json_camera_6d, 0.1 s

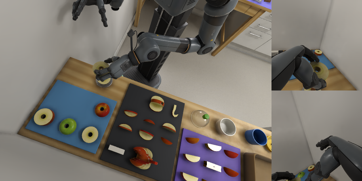R -183 -298 540, -2 100 -1, -80 -3 -60, 96, tips 17 -13 122, 29 106 123, 6 107 125, -18 107 121. L -149 -101 576, -81 -4 59, 39 -78 49, 61, tips 17 -6 124, 26 -79 125, 6 -89 125, -13 -42 57. Base. Camera 660, 15 -37 -92
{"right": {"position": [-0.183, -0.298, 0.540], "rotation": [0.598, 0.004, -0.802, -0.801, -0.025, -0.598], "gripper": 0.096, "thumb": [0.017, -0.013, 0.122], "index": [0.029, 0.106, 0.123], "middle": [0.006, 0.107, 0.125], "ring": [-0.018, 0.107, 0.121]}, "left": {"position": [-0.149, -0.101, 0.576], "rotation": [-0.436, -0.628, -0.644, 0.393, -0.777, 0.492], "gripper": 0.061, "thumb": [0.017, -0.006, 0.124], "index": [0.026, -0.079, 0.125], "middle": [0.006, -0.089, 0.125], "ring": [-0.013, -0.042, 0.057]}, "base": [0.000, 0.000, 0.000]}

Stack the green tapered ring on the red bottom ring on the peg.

{"right": {"position": [-0.184, -0.297, 0.540], "rotation": [0.597, 0.005, -0.802, -0.802, -0.025, -0.597], "gripper": 0.096, "thumb": [0.017, -0.013, 0.122], "index": [0.029, 0.106, 0.124], "middle": [0.006, 0.107, 0.125], "ring": [-0.018, 0.107, 0.121]}, "left": {"position": [-0.146, -0.105, 0.580], "rotation": [-0.434, -0.629, -0.645, 0.397, -0.776, 0.490], "gripper": 0.046, "thumb": [0.017, -0.016, 0.124], "index": [0.027, -0.079, 0.125], "middle": [0.006, -0.080, 0.124], "ring": [-0.013, -0.041, 0.057]}, "base": [0.000, 0.000, 0.000]}
